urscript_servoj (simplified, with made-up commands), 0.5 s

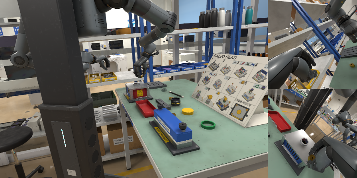R joints 40 53 -58 90 102 -82 -102, 454 -199 134, 0 1 -100, -73 68 1, 16, tips 17 28 123, 25 60 125, 6 62 124, -14 43 56. L joints -10 37 -54 116 -62 -44 88, 436 56 207, 56 -12 -82, -81 14 -57, 12, tips 16 -32 123, 25 -61 124, 6 -61 125, -13 -40 67. Torso joints 860. Base. Camera -687 -522 377, 91 31 -28, 30 -95 -8
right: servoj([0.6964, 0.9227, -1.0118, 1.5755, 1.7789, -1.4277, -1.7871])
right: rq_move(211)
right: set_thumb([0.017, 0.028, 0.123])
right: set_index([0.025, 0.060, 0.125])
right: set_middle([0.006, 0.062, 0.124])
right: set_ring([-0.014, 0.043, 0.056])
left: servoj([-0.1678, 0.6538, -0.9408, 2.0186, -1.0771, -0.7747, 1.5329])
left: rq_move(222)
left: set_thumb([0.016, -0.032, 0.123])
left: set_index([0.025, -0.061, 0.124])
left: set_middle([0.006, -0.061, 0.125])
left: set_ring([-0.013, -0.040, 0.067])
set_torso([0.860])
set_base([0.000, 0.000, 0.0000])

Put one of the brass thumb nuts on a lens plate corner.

right: servoj([0.6899, 0.8787, -1.0394, 1.5065, 1.7469, -1.4000, -1.8219])
right: rq_move(251)
right: set_thumb([0.019, 0.045, 0.119])
right: set_index([0.024, 0.050, 0.122])
right: set_middle([0.006, 0.055, 0.122])
right: set_ring([-0.013, 0.043, 0.056])
left: servoj([-0.1683, 0.6538, -0.9410, 2.0175, -1.0792, -0.7742, 1.5349])
left: set_middle([0.006, -0.061, 0.124])
set_base([0.000, 0.000, 0.0003])
